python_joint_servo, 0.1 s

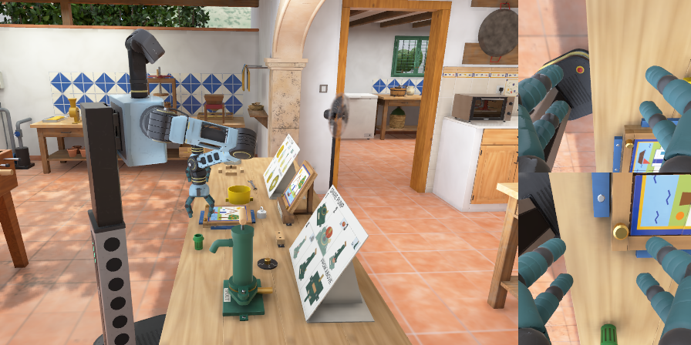R joints 78 20 -120 121 -120 69 -45, 261 -37 69, 1 0 -100, 91 -42 1, 68, tips 19 -41 131, 19 43 132, -19 39 131, -19 -39 131. L joints 69 73 -96 118 -109 70 23, 380 299 111, 0 0 -100, 90 -43 0, 69, tips 18 42 131, 19 -43 132, -19 -43 131, -19 42 131. Torso joints 796. Base. Camera -265 -1492 706, 47 84 -29, 88 -48 1
right.servo_j([1.361, 0.352, -2.093, 2.114, -2.087, 1.197, -0.788])
right.gripper.move(0.068)
right.move_thumb(0.019, -0.041, 0.131)
right.move_index(0.019, 0.043, 0.132)
right.move_middle(-0.019, 0.039, 0.131)
right.move_ring(-0.019, -0.039, 0.131)
left.servo_j([1.204, 1.281, -1.672, 2.060, -1.894, 1.225, 0.398])
left.gripper.move(0.069)
left.move_thumb(0.018, 0.042, 0.131)
left.move_index(0.019, -0.043, 0.132)
left.move_middle(-0.019, -0.043, 0.131)
left.move_ring(-0.019, 0.042, 0.131)
torso.move(0.796)
base.move(0.000, 0.000, 0.000)

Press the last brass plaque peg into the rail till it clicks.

right.servo_j([1.471, 0.460, -2.035, 2.224, -1.971, 1.240, -0.853])
right.gripper.move(0.071)
right.move_thumb(0.019, -0.043, 0.131)
right.move_index(0.019, 0.043, 0.131)
right.move_middle(-0.019, 0.043, 0.131)
right.move_ring(-0.019, -0.043, 0.131)
left.servo_j([1.204, 1.280, -1.672, 2.061, -1.897, 1.225, 0.401])
left.move_thumb(0.018, 0.043, 0.131)
left.move_index(0.019, -0.044, 0.132)
